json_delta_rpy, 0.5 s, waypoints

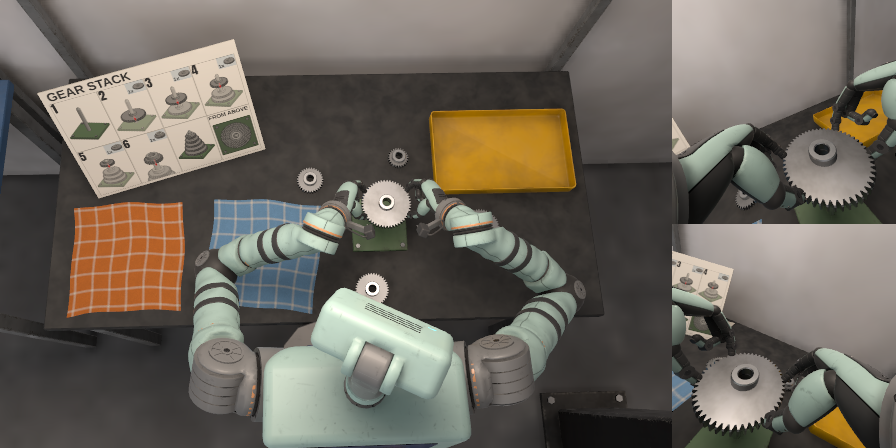R 426 -125 179, 3 48 -87, 100 -2 3, 27, tips 9 13 104, 12 67 105, 5 36 62. L 426 -31 178, 3 -48 -87, -100 -1 -3, 26, tips 9 -13 104, 12 -67 105, 5 -37 62. Base. Camera 43 64 1399, 27 -3 -96, -3 -100 2

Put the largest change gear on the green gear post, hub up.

{"right": {"position": {"x": -3.4, "y": 9.6, "z": -16.2}, "rotation": {"roll": 1.1, "pitch": 0.2, "yaw": 0.6}, "grip": 0.14, "thumb": {"thumb_x": 24.0, "thumb_y": 28.9, "thumb_z": -10.0}, "index": {"index_x": 4.7, "index_y": -31.8, "index_z": -10.3}, "middle": {"middle_x": 0.0, "middle_y": -0.9, "middle_z": -0.5}}, "left": {"position": {"x": -4.2, "y": -8.2, "z": -15.4}, "rotation": {"roll": -1.1, "pitch": 0.3, "yaw": -0.3}, "grip": 0.14, "thumb": {"thumb_x": 25.0, "thumb_y": -27.1, "thumb_z": -8.1}, "index": {"index_x": 4.8, "index_y": 26.9, "index_z": -6.9}, "middle": {"middle_x": 0.0, "middle_y": -0.2, "middle_z": -0.5}}, "base": {"forward": 0.1, "left": -0.7, "turn_left": 0.0}}
